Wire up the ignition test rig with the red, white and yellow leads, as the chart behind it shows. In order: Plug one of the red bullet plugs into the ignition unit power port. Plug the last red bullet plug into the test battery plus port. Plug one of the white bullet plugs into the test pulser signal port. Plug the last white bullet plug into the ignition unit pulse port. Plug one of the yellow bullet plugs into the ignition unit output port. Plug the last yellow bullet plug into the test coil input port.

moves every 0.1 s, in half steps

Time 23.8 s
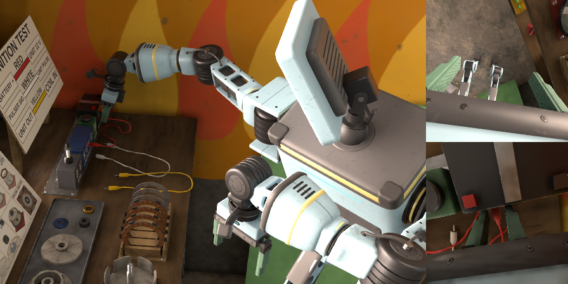C534 R427759657474597501504500600026e514692637 L533720464501600501428500569110e595674418

R501496498
R506480494500504500500
R516462483500510500500
R525460453500518500500
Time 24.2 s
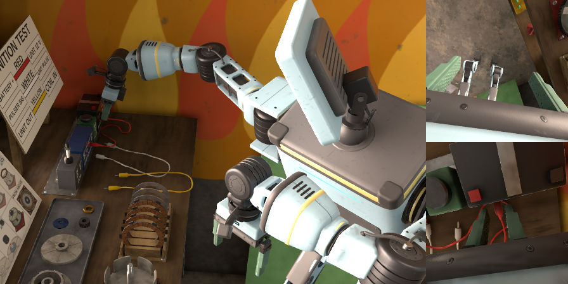C534 R429755656474596502507500600026e517689639 L533720464501600501428500569110e595674418

R531470422500528500500
R530494405500532500500e528476510
R528514406499530498500
R522524428498526499500
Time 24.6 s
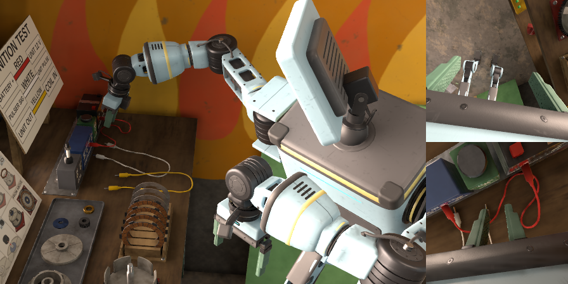C534 R435752637475596508529500596026e523683641 L533720464501600501428500569110e595674418

R515524454498520501500
R508516477500512500500
hold
hold
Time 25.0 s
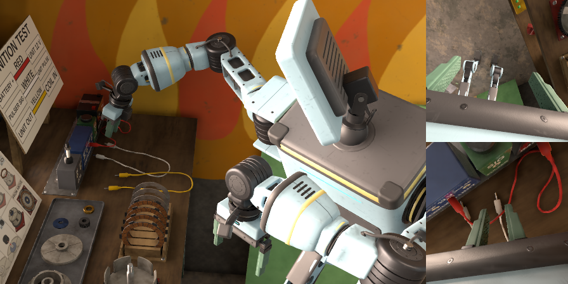C534 R437756630476596510538500592026e523683640 L533720464501600501428500569110e595674418

hold
R515502495
R532506488
R541512483
